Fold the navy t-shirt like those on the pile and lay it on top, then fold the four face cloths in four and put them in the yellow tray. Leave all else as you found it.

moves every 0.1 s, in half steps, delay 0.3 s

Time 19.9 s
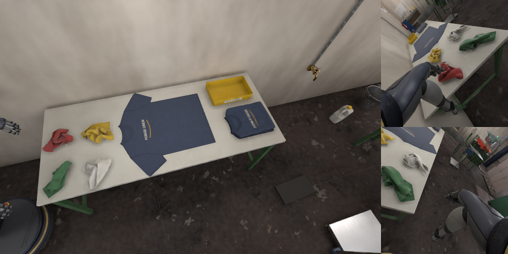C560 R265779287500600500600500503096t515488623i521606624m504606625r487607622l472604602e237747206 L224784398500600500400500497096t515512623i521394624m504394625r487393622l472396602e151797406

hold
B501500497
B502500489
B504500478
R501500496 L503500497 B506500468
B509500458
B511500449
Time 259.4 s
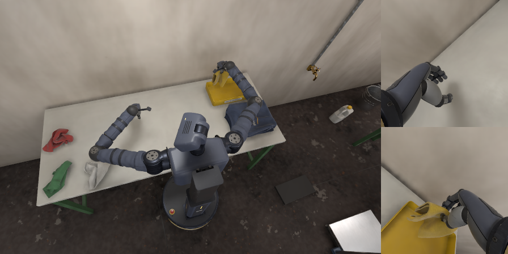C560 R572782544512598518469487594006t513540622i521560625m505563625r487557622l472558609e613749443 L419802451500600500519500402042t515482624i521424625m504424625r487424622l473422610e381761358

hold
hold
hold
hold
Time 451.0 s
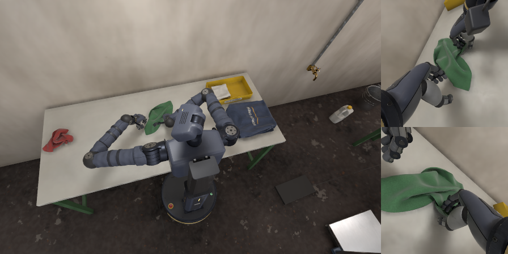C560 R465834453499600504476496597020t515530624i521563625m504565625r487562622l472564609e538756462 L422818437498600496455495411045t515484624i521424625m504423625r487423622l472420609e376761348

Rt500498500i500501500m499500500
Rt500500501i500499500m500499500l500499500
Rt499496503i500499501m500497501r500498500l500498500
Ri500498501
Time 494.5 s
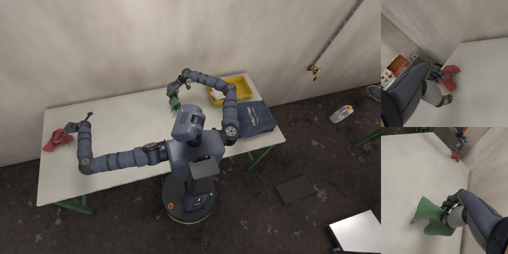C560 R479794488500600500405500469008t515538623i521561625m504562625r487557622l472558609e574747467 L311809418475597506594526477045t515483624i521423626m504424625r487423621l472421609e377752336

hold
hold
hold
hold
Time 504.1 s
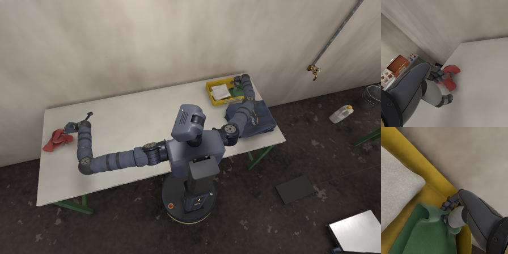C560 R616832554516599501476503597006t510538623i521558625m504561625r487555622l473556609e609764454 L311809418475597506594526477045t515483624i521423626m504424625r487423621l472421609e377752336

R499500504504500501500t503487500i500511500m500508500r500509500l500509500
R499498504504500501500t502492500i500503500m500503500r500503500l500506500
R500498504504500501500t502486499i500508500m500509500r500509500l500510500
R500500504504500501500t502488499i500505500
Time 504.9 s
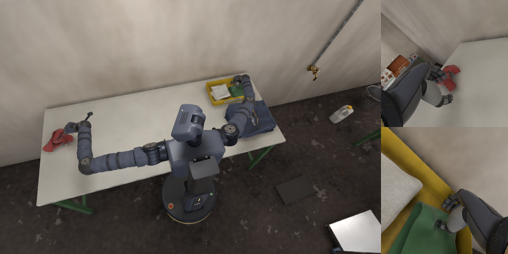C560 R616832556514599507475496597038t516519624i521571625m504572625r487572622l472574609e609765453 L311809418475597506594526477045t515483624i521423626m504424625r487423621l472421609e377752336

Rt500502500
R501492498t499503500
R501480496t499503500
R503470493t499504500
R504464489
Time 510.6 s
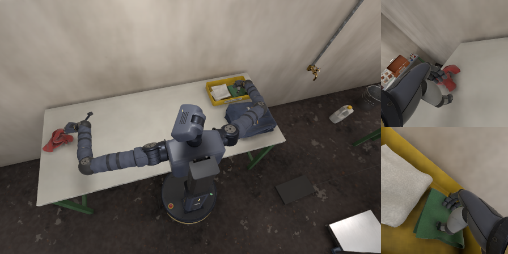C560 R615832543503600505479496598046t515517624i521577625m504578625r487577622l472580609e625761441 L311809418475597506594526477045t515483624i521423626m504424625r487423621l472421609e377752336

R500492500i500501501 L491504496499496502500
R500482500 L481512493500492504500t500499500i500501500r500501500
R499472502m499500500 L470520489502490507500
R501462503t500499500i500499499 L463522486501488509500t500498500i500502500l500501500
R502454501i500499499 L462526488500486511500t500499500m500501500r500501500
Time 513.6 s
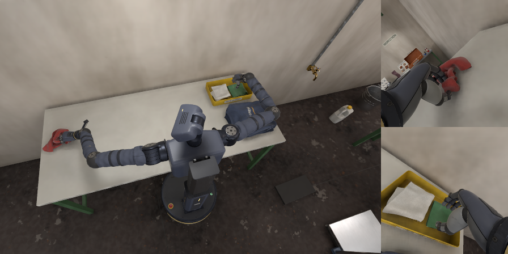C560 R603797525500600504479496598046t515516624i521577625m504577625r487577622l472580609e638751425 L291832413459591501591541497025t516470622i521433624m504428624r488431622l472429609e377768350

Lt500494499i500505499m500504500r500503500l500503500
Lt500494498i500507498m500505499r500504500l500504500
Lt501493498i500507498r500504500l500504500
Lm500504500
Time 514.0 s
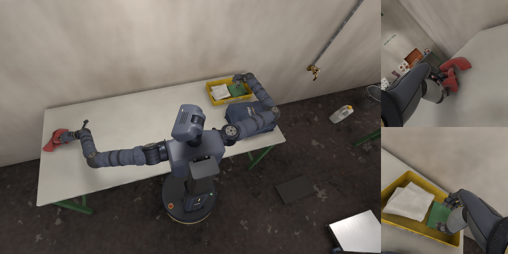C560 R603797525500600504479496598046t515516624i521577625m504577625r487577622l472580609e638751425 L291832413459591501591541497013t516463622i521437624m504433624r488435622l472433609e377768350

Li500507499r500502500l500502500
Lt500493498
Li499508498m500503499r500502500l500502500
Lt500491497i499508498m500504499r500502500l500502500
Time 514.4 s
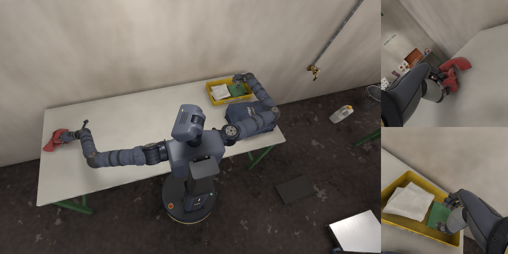C560 R603797525500600504479496598046t515516624i521577625m504577625r487577622l472580609e638751425 L291832413459591501591541497009t516462622i521439625m504437625r488440622l472438609e377768350

Lr500502500l500502500
Lt501491497i500508498
Li500509497m500503499r500502500l500501500
Lt501490497
Ll500501500
hold
Lm500503499l501501500
L500498500
L500492500501500498500i500509497
L502484501500500496500r500501500l500501500
L502480501500500496500t501490496
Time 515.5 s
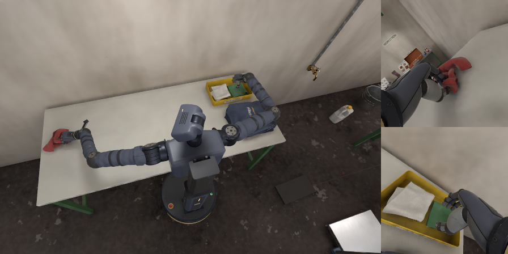C560 R603797525500600504479496598046t515516624i521577625m504577625r487577622l472580609e638751425 L291832413459591501591541497006t516461622i521440625m504440624r488444622l472442609e377768350

L502480501501500496500
L502480501501500496500
L500480500500502496500
L500488500
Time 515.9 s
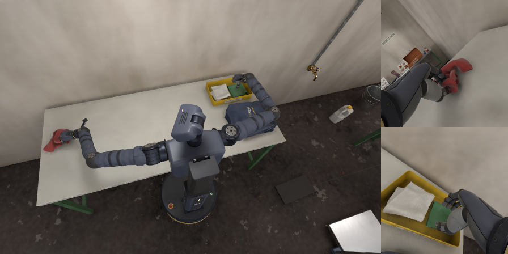C560 R603797525500600504479496598046t515516624i521577625m504577625r487577622l472580609e638751425 L291829413462592501592538497006t516461622i521440625m504441624r488445622l473443609e377767349

hold
hold
L500500500m500502500
L500498500
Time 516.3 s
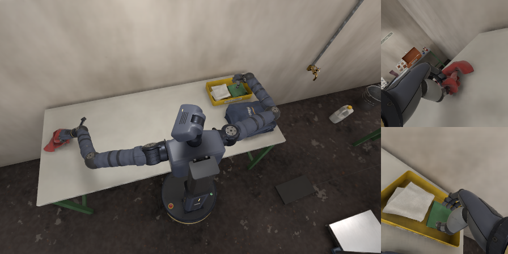C560 R603797525500600504479496598046t515516624i521577625m504577625r487577622l472580609e638751425 L292826413464593501593536497005t516461622i521440625m504441624r488445622l473443609e376765348

L502486501501500498500t500490497
L504472501500502496500i499510497m500502499
L506456500500504496500
L510442502500506494500t500489496r500501500l500501500
L514432503499506491500m500502499
L516428504499506491500i500511497
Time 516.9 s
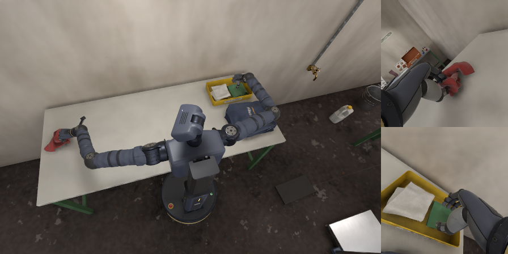C560 R603797525500600504479496598046t515516624i521577625m504577625r487577622l472580609e638751425 L292823413465594501594535496005t516461622i521440625m504441624r488445622l473443609e376763347

L515426506499506491500
L517426506499508491500
L519428505499508491500t501488496m500502500l500501500
L521428506498508493500r500501500
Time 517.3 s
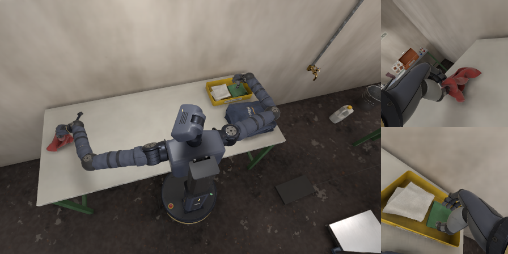C560 R603797525500600504479496598046t515516624i521577625m504577625r487577622l472580609e638751425 L295809414471596502595530492005t516461623i521440625m504442624r488446621l473444609e376757343

L523426507498508493500
L525426507498510493500i499511496m500503499l500501500
L528428506498510493500r500501500
L529428507500510496500t500487495
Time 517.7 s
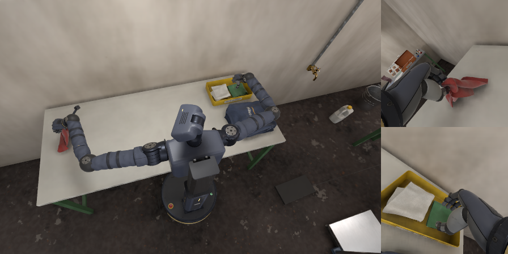C560 R603797525500600504479496598046t515516624i521577625m504577625r487577622l472580609e638751425 L299793415476597503596524486004t516461623i522441626m504443624r488446622l473444609e376754341

L531428509500510496500
L532430510498510493500
L534436511498510493500
L537440510498510495500e496496516
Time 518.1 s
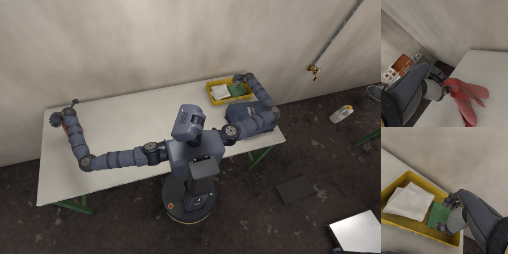C560 R603797525500600504479496598046t515516624i521577625m504577625r487577622l472580609e638751425 L305777417481598504596519479003t517461623i521441626m504444624r488447622l473445609e376752340

L543444512498512495500e497494514
L544444513500516496500e497496514
L550446515500520496500e497498518
L553446518499522497500e498496523
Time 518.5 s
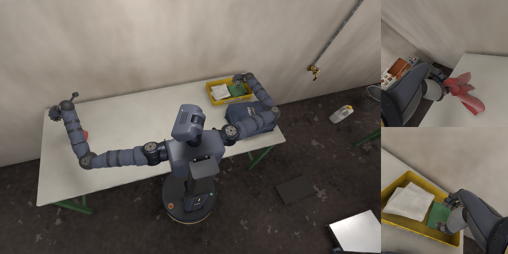C560 R603797525500600504479496598046t515516624i521577625m504577625r487577622l472580609e638750425 L313763419486599504595515472003t517461623i521441626m504444624r488447621l473445609e376751344

L559446520499522497500e498494527
Re500500500 L562448522497522497500e498492529
L562454522497522497500
L564460522499522497500
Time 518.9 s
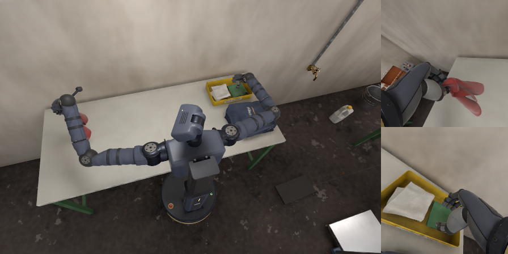C560 R603797525500600504479496598046t515516624i521577625m504577625r487577622l472580609e638750425 L324750423489599505590512458003t517460623i521441626m504444624r488447621l473445609e375750347

L564468522499522497500
L565476520499522497500
L564488518499526497500
L563494515499528497500
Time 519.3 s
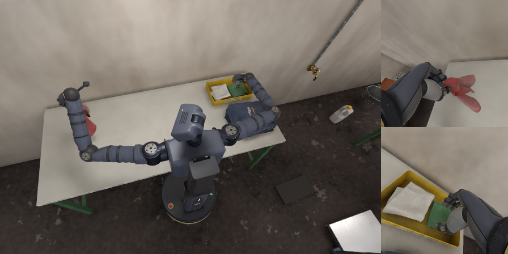C560 R603797525500600504479496598046t515516624i521577625m504577625r487577622l472580609e638750425 L338740427491599505582510444003t517460623i521441626m504444624r488447621l473445609e375749353

L563498513501530498500
L563500513501532498500
L563500509501532498500
L566500508500530500500
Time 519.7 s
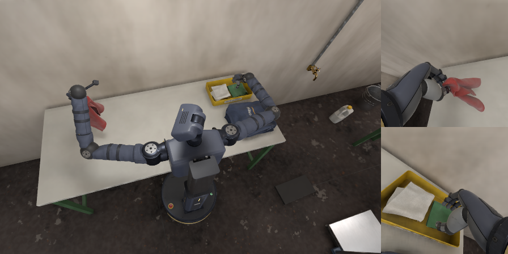C560 R603797525500600504479496598046t515516624i521577625m504577625r487577622l472580609e638750425 L353737432493600506570509429003t517460623i521441626m504444624r488447621l473445609e375749357

Re500502500 L564500505500530500500e500498496
L562500504499532497500e501498496
L561498504501532498500
L559498503501532498500
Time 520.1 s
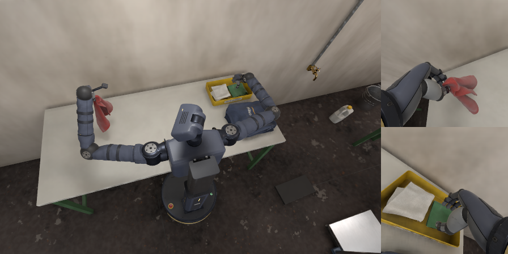C560 R603797525500600504479496598046t515516624i521577625m504577625r487577622l472580609e638750425 L367737434495600507552509415002t517460623i521441626m504444624r488447621l473445609e375750356

L558502499500532500500
L557502496500532500500
L555502491501532498500
L554502488501532498500
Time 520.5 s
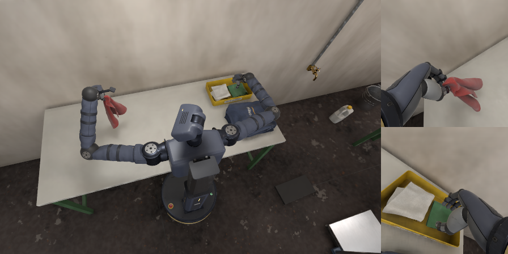C560 R603797525500600504479496598046t515516624i521577625m504577625r487577622l472580609e638751425 L381737435497600508530508405002t517460623i521441626m504444624r488447621l473445609e375750356

L553506484498530499500
L553506484498530499500
L553506484501532498500
L553506484501532498500
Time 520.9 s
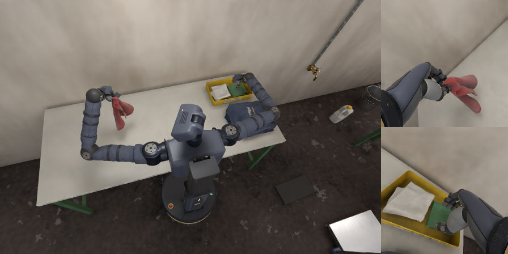C560 R603797525500600504479496598046t515516624i521577625m504577625r487577622l472580609e638751425 L393737433499600509506509401002t518460623i521441626m504444624r488447621l473445609e375750355

L551504485500532500500
L547506488500532500500
L543506493498528499500
L537504493499524497500e499500508
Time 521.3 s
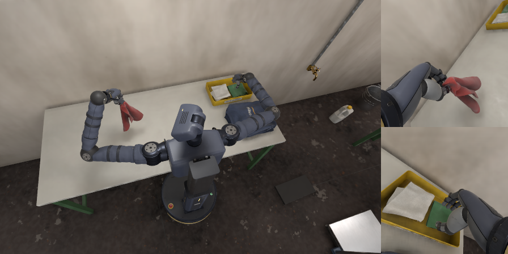C560 R603797525500600504479496598046t515516624i521577625m504577625r487577622l472580609e638751425 L405739430501600508482509402002t518460623i521440626m504444624r488447621l473445609e375751354

Re503492497 L528504494501520498500e499498502
L519504494500514500500
R500498500502500501500 L511502498500508500500
hold
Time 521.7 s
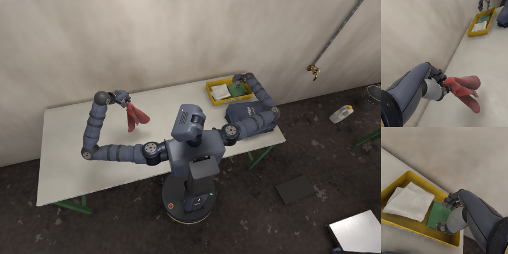C560 R603797525500600504479496598046t515516624i521577625m504577625r487577622l472580609e638751425 L415740428503600508462508408002t518460623i521440626m504444624r488447621l473445609e375751356

hold
hold
L498498499
hold
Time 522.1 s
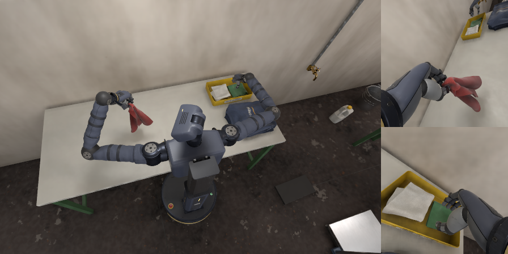C560 R603797525499600505479495598046t515516624i521577625m504577625r487577622l472580609e638751425 L418741427503600508455508411002t518459623i521440626m504444624r488447621l473445609e375752356

hold
hold
hold
hold
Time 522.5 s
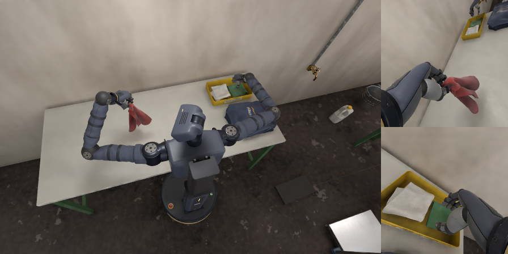C560 R603797525499600505479495598046t515516624i521577625m504577625r487577622l472580609e638751425 L417741427504600507455508411002t518459623i521440626m504444624r488447621l473445609e375752356

hold
hold
hold
hold
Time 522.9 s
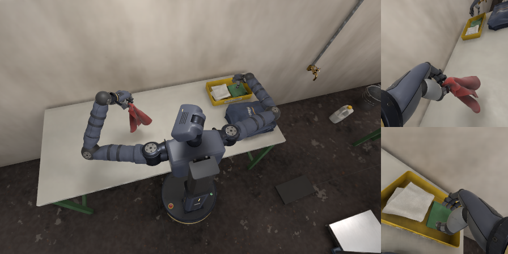C560 R603797525499600505479495598046t515516624i521577625m504577625r487577622l472580609e638751425 L417741427504600507455508411002t518459623i521440626m504444624r488447621l473445609e375752357

hold
hold
hold
R499498497 L500514500
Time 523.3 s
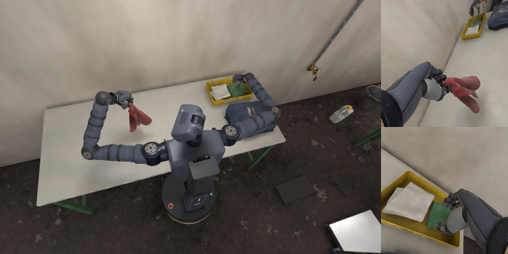C560 R603797525499600505479495598046t515516624i521577625m504577625r487577622l472580609e638751425 L417741427503600507455508411002t518459623i521440626m504444624r488447621l473445609e375752357

R497494497 L500530500
R493492495500498500500 L500544500500502500500
R488490491 L502552501
R482490487497498501500 L503558503498502499500
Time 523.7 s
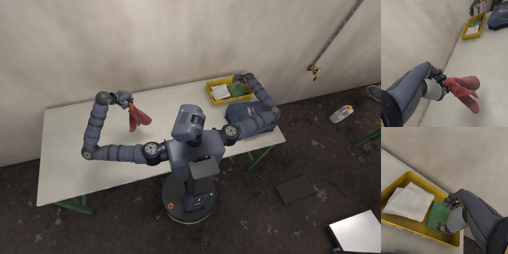C560 R602797525499600505479495598046t515516624i521577625m504577625r487577622l472580609e638750425 L417742427503600508455508411002t518459623i521440626m504444624r488447621l473445609e375752355

R479492483 L502562505
R475496482500498500500 L503558508500502500500
R470498478500496500500t500501500l501500500 L505550508500502500500
R462498471500496500500 L508542514497502501500
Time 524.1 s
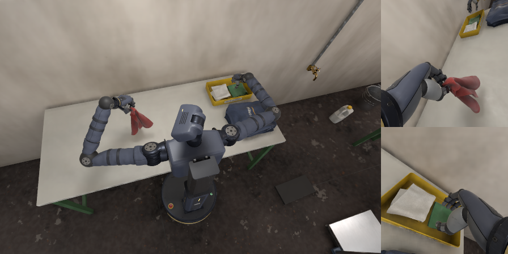C560 R600795523499600504478496597046t515516624i521577625m504577625r487577622l472580609e638750424 L418753428504600507454508411002t518459623i521440626m504444624r488447621l473445609e375752346

R455500466500496500500l500499500 L512536519
R448500463500496500500i500499500m500499500l500499500 L515534527497502501500
R443500459500494500500i500500501r500499500l500499500 L518532531497502501500
R442500456t500505500i500498500 L520532531
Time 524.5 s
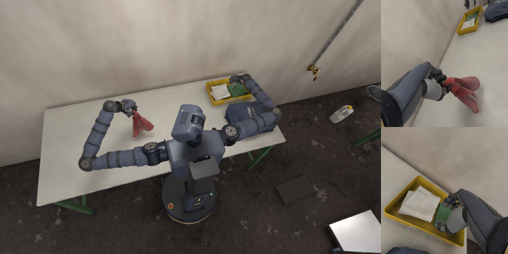C560 R593794518499600504476496597046t516517624i521577625m504577625r487577622l473580609e639750423 L419764430503600505453506412002t518459623i521440626m504444624r488447621l473445609e376752341

R444502457497496501500t499500500i500499500l500499500 L522534532499500502500
R445502460497494501500t499500500m500499500e499494504 L521536534
R446506462500492500500t500499500i500499500r500499500e498494506 L520538538497500501500
R447510460500492500500e497498507 L522540538497500501500
